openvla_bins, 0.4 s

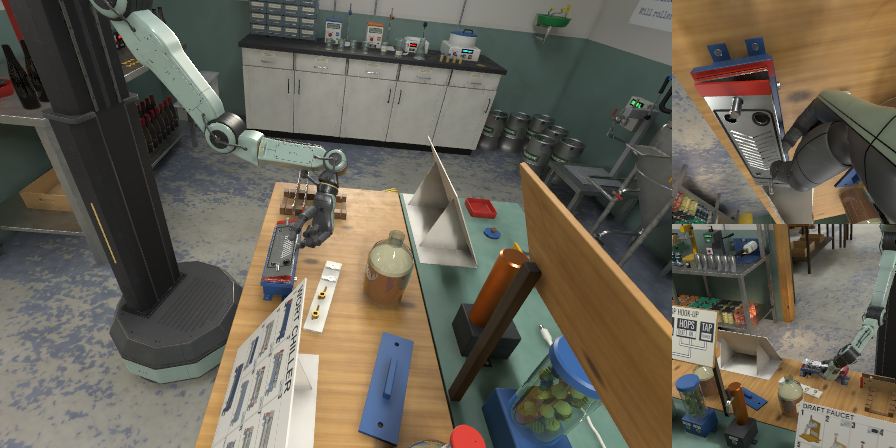R -117 48 1001, -63 60 -48, 34 78 53, 3, tips 19 41 148, 21 74 150, 8 53 87, -13 48 79. Base. Camera 757, 9 -79 -61

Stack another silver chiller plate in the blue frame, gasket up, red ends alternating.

147 118 138 129 135 119 10 128 128 128 128 128 128 128 128 129 128 128 128 128 128 128
